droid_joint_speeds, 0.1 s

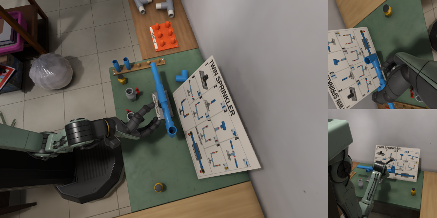R joints 17 4 136 20 -94 139, 602 -50 190, 90 42 -11, 3 -32 -95, 78, tips 19 8 149, 30 105 150, 9 105 150, -13 48 80. Torso joints 582. Base. Camera 595 -270 821, 8 34 -94, 96 -28 -2

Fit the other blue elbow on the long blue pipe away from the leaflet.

[-0.47, 0.19, 0.05, -0.40, -0.16, -0.41, 0.32, 0.000, 0.000, 0.000, 0.000, 0.000, 0.000, 0.000, 0.000, 0.000, 0.000, 0.000, 0.000, 0.000, 0.000, 0.000, 0.00]
